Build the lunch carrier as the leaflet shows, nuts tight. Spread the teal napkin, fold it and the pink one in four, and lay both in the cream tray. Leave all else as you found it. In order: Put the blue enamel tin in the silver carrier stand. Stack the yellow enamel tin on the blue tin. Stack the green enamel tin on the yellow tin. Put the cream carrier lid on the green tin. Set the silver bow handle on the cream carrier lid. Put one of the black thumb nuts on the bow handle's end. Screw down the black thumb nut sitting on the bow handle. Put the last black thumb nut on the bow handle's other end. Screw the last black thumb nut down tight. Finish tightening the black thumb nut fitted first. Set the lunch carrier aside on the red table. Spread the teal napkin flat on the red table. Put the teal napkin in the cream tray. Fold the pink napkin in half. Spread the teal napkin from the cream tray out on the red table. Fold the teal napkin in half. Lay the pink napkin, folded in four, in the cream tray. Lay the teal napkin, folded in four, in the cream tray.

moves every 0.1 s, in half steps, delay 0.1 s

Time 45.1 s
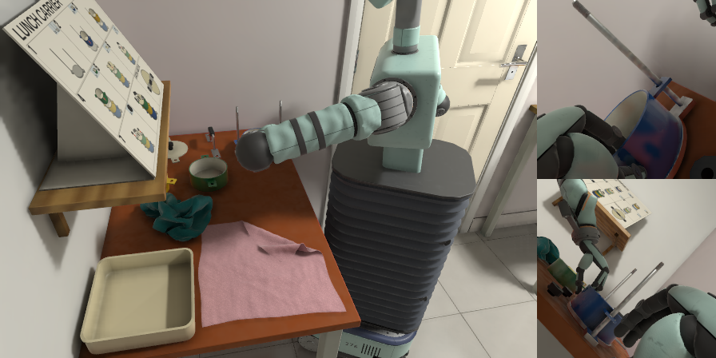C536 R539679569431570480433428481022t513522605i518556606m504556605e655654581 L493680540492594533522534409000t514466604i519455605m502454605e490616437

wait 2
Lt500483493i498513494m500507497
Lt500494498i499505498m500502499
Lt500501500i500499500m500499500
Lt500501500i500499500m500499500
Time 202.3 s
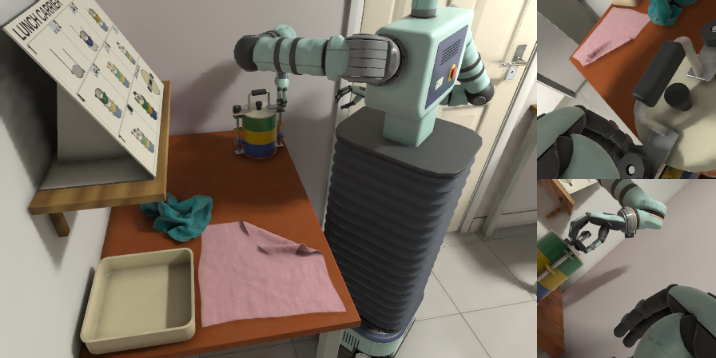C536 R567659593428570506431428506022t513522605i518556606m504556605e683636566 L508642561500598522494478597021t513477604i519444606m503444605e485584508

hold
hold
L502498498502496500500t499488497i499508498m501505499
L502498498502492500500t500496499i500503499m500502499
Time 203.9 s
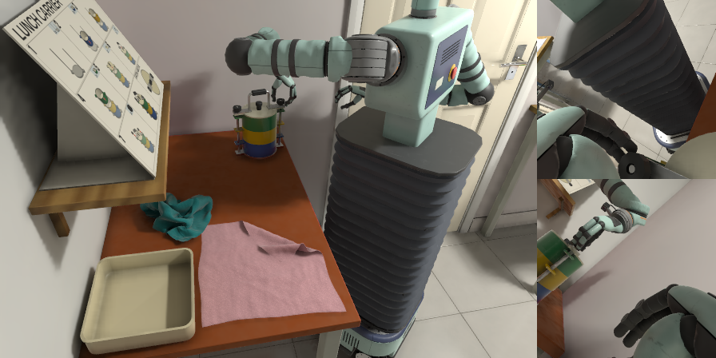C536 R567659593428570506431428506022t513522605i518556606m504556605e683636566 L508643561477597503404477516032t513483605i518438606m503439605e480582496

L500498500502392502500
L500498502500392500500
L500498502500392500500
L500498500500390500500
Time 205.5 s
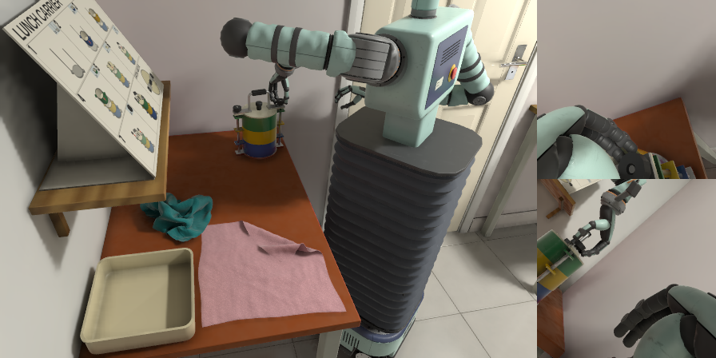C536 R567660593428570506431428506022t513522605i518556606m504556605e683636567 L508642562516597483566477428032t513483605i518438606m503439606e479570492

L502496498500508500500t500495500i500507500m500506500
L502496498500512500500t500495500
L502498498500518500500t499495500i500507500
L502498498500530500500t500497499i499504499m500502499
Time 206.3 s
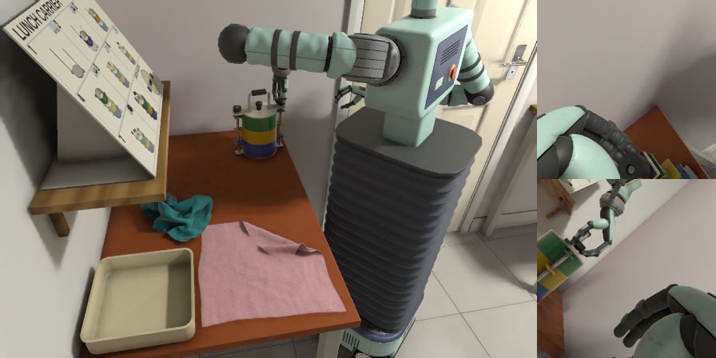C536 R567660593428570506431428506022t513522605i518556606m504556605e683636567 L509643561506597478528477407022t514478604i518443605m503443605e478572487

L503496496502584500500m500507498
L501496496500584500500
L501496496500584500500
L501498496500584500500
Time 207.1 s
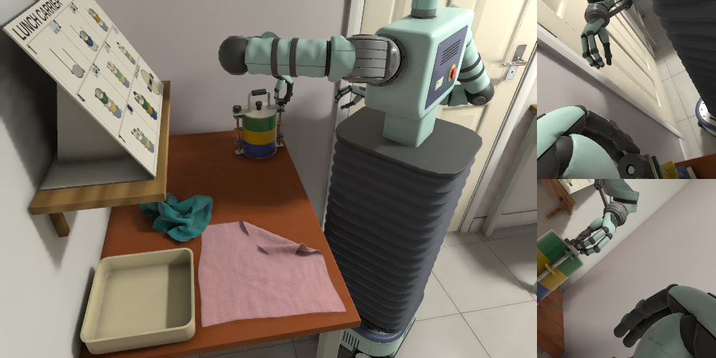C536 R567660593428570506431428506022t513522605i518556606m504556605e683636567 L509643561481597488419478446021t514478604i519444605m503444605e478578487

L499496496498586500500t500489497i499509497
L499496496498584502500t500486496i499510497
L499498496500584502500t500485495i499511496m501506498
L498496496500584500500i499511497
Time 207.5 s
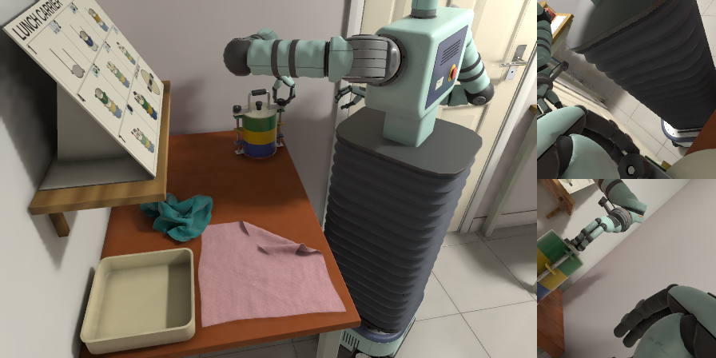C536 R567660593428570506431428506022t513522605i518556606m504556605e683636567 L508643561478598501403478506021t514478604i518444605m503444605e480582494

L498496496500584500500t500485496
L500496498500584502500
L500496498500582502500
L500498498500582502500
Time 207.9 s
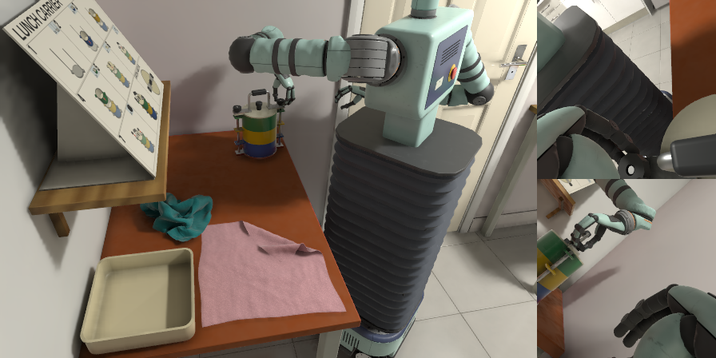C536 R567660593428570506431428506022t513522605i518556606m504556605e683636567 L508643561484598514425478563021t514478604i518444605m503444605e482583502

L500498498502584502500
L498496498500584502500
L498496500500580502500
L500498500500566502500
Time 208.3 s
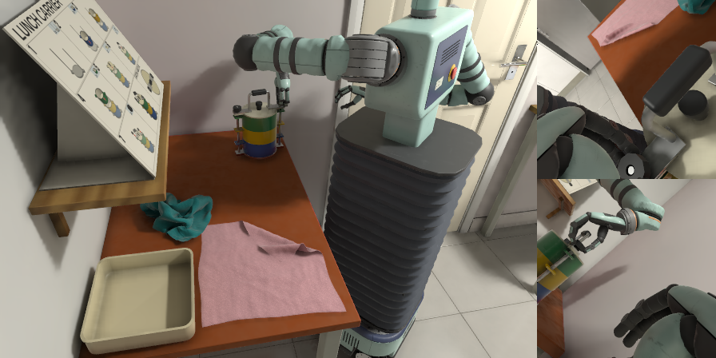C536 R567660593428570506431428506022t513522605i518556606m504556605e683636567 L508643561495598521477478595021t514478604i518444605m503444605e485583507

L500498498500548502500
L502496498502526500500
Lt500487496i499509497m500505498
Lt499489497i499508498m500504499
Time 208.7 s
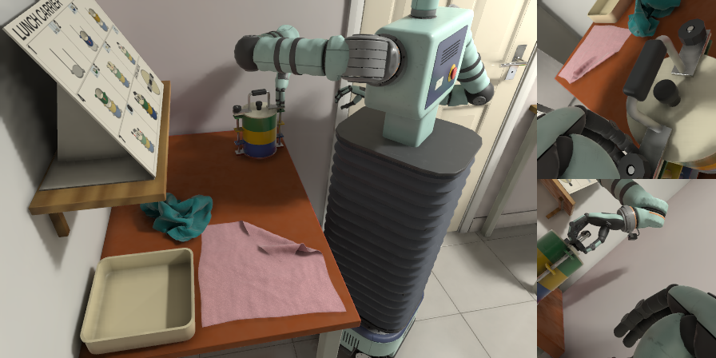C536 R567660593428570506431428506022t513522605i518556606m504556605e683636567 L508643561502597522507478597021t514478604i518444605m503444605e486584508

L502496500500498502500t499487496i499509497m500505498
Lt499490497i499508498m500504499
Lt500489497
Lt500491498i499507498
L502498498500498500500t500497499i500503499m500501499
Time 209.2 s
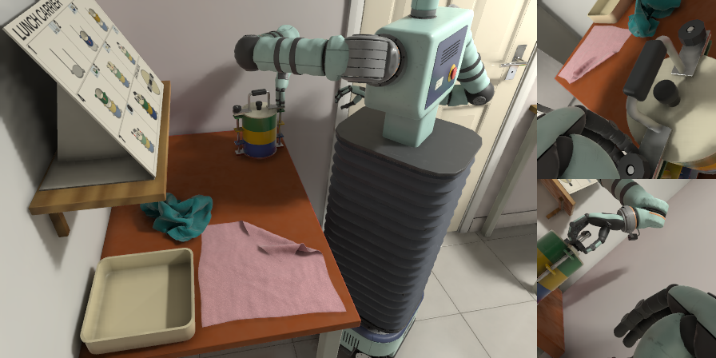C536 R567659593428570506431428506022t513522605i518556606m504556605e683636567 L508643561501598522506478597022t513478604i518444606m503443605e486584509

L502498498500492500500t500501500i500499500m500499500
L504496498502484500500t500501500
L504496498502474500500t500502500i500498500m500498500
L502498498500456500500t500502500i500498500m500497500
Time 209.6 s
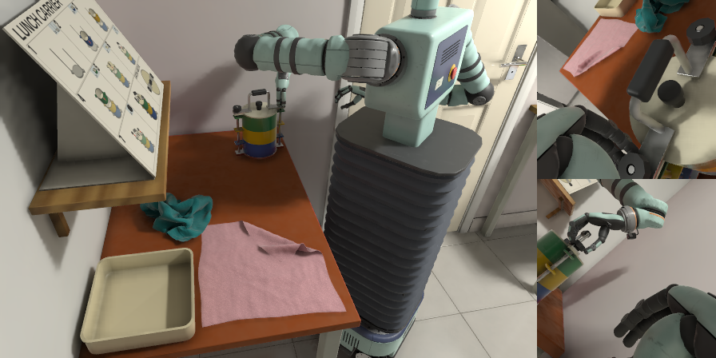C536 R567660593428570506431428506022t513522605i518556606m504556605e683636567 L508643561500597522498478597025t513480604i518442606m503442605e486584508

L502498498500436500500t500503500i500497500m500497500
L504498498500414500500t500502500
L504498498500398500500t500501500i500498500
L504498498500392500500
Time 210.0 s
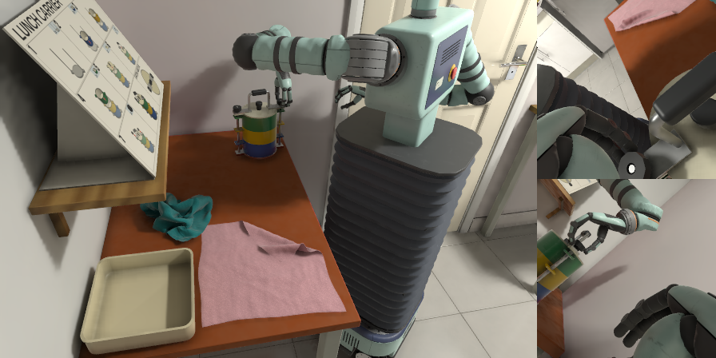C536 R568660593428570506431428506022t513522605i518556606m504556605e683636567 L508643561488597519447478582031t513482604i518439606m503439605e484583507

L502496498500392500500
L502496500500392500500
L502498500502392500500i500501500
L502498500502390500500
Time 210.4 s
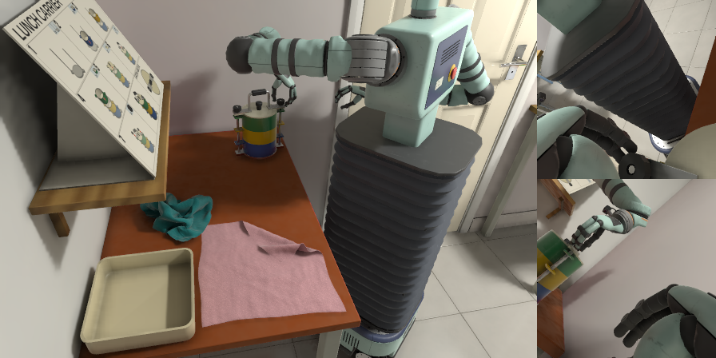C536 R567659593428570506431428506022t513522605i518556606m504556605e683636567 L508643561477597503404477516031t513482604i518438606m503439605e481582499

L500498500502390500500m501500500
L500498500500392500500
L500498502500392500500
L500496502502390500500
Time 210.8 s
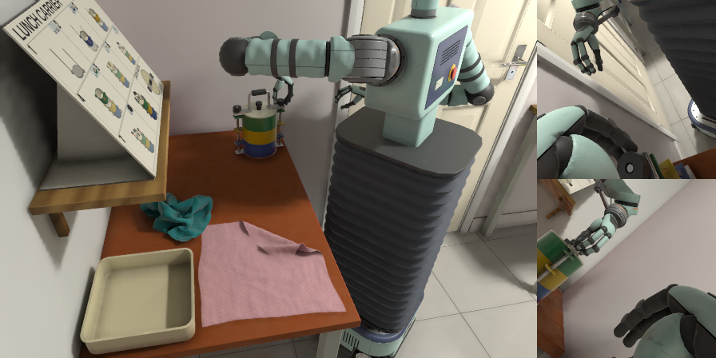C536 R567659593428570506431428506022t513522605i518556606m504556605e683636567 L508643561482597485424477440031t513482604i518439606m504439605e478580488

L500496500502390500500
L500498500500392500500
L500498500500390500500
L500496500502390500500
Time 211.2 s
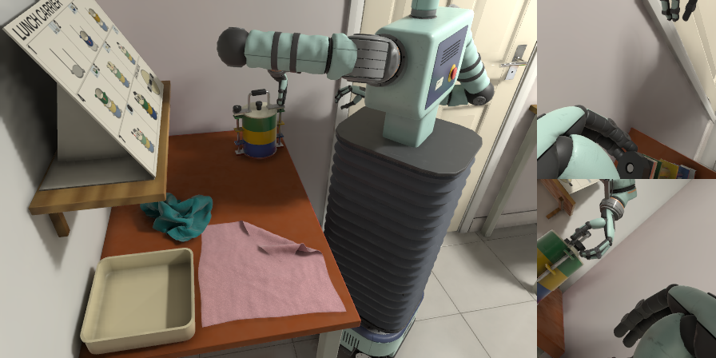C536 R567660593428570506431428506022t513522605i518556606m504556605e683636567 L509643561498597477493476403031t513482604i518439606m504439606e477573485

L498496500502394500500
L498496500500412500500i499500500
L498496498500436500500
L500496498500466500500
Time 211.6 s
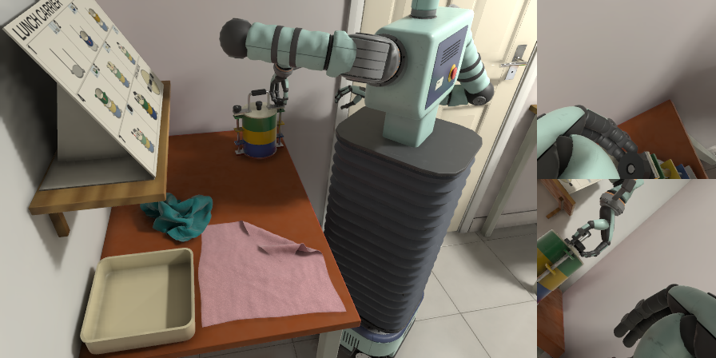C536 R567660593428570506431428506022t513522605i518556606m504556605e683636567 L509643561514597482558477422031t513482604i518439606m504439606e479569490

hold
L502498498500498500500
hold
hold
L502498498500504502500t499498501i500504500m500503500
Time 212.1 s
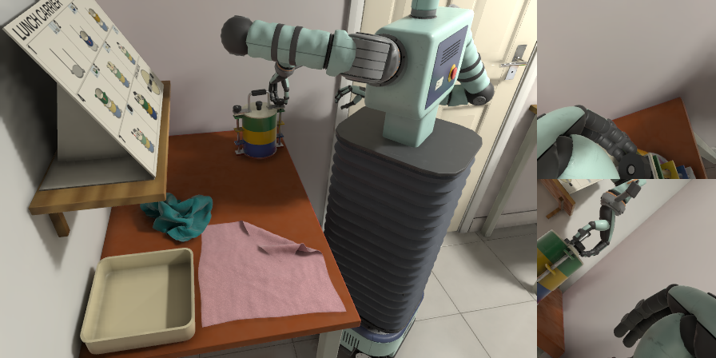C536 R567659593428570506431428506022t513522605i518556606m504556605e683636567 L508643562516597483566477428031t513482604i517439606m504439606e479569493

L503496496500506502500t499496501i500506500m500506500
L503496496500512500500t500495500i500506500
L502496498500518500500t500494499i500502499m500501499
L502496498500530500500t500496499i500504499m500503499
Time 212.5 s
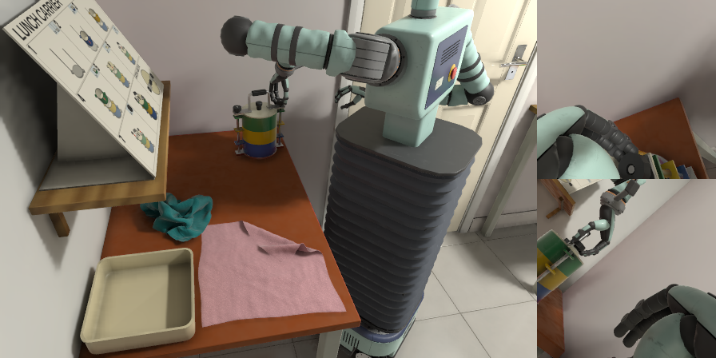C536 R567660593428570506431428506022t513522605i518556606m504556605e683636567 L509643562514597482562478425026t513480605i517442606m504440606e479569492

L503496496500542500500t500490498i500508498m500504498
L502498498500560498500t501485496i500512497m500506498
L504498498500576498500t500487497
L503496496502584500500t500486496i500512497
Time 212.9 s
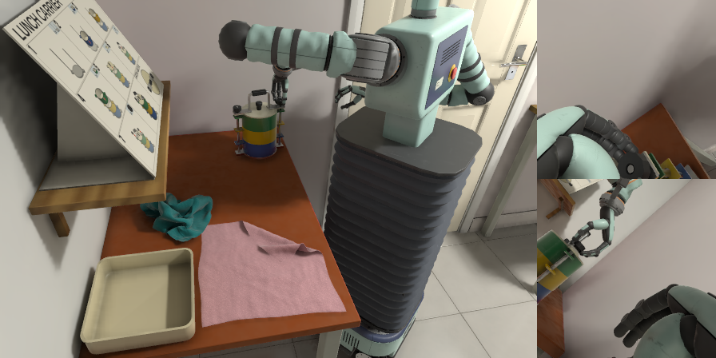C536 R568659593428570506431428506022t513522605i518556606m504556605e683636567 L509643561509597479541477412024t513478605i518442606m504441605e478571488

L503498496500584500500t500488497i499511497m500504499
L501496496500584500500t500487496i499512497m500505499
L501496496500584500500t501485495i499513496
L501498496500584500500t501484495m500506498
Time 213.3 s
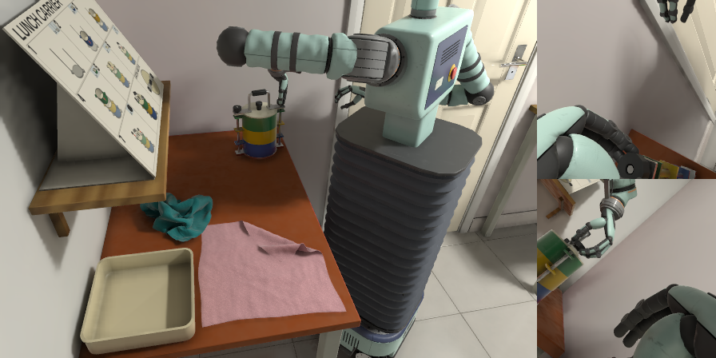C536 R567659593428570506431428506022t513522605i518556606m504556605e683636567 L509643561494597478474477406023t513478605i518443606m504442605e477573485

L501498496500584500500
L501496496500586500500t500484495
L499496496500586500500
L499498496500584500500
